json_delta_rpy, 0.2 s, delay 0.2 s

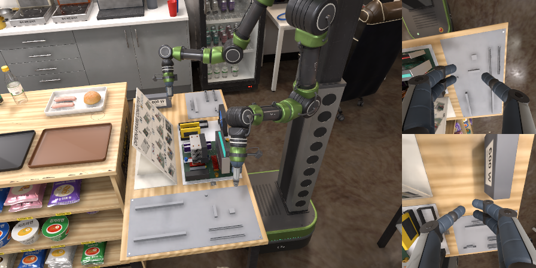R 574 -276 120, 3 -6 -100, 1 -100 6, 13, tips 0 -15 146, 12 14 146, -12 14 147. L 345 414 193, 0 0 -100, 24 97 0, 46, tips 0 32 145, 12 -31 146, -12 -31 147. Base. Camera 526 1162 1068, -6 -75 -65, -99 11 -4

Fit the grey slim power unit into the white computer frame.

{"right": {"position": {"x": 0.2, "y": -0.3, "z": -0.2}}, "left": {"position": {"x": 0.2, "y": -0.4, "z": 0.1}}, "base": {"forward": 11.1, "left": -25.0, "turn_left": 0.0}}
